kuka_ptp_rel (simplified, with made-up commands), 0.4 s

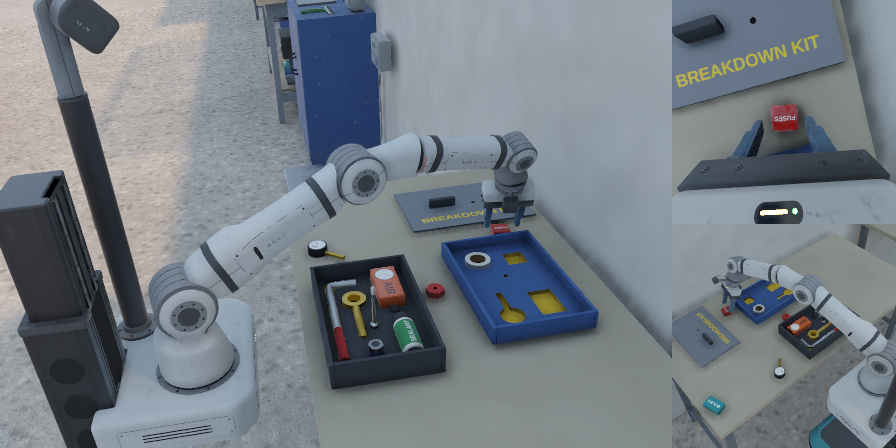R joints -14 60 42 19 71 -71, 783 254 49, 5 33 -94, 99 -16 0, 60. Torso joints 379. Base. Camera 255 -990 813, 9 86 -49, 99 -14 -7

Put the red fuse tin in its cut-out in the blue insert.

PTP_REL {A1 -0.07, A2 0.22, A3 -0.01, A4 0.06, A5 -0.20, A6 -0.35}
